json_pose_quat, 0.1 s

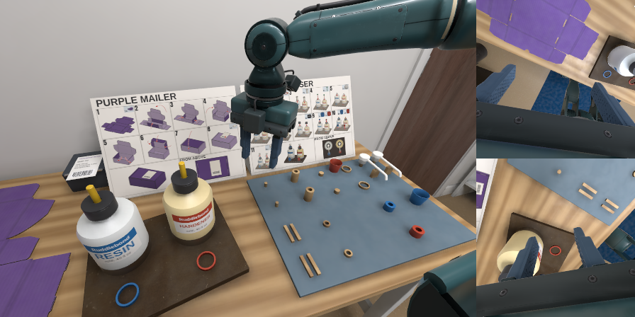R 436 -185 227, 0 1 -100, -77 -64 -1, 52. L 412 442 423, 0 0 -100, 16 -99 0, 110. Base. Head -19 36. Camera 112 -28 487, 76 -26 -59, -32 -95 0
{"right": {"position": [0.436, -0.185, 0.227], "rotation": [0.005, -0.906, 0.423, 0.000], "gripper": 0.052}, "left": {"position": [0.412, 0.442, 0.423], "rotation": [0.000, 0.997, 0.082, -0.002], "gripper": 0.110}, "base": [0.000, 0.000, 0.000], "head": [-0.328, 0.637]}

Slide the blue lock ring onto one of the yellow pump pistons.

{"right": {"position": [0.427, -0.233, 0.207], "rotation": [0.003, -0.924, 0.383, 0.000], "gripper": 0.049}, "head": [-0.326, 0.636]}
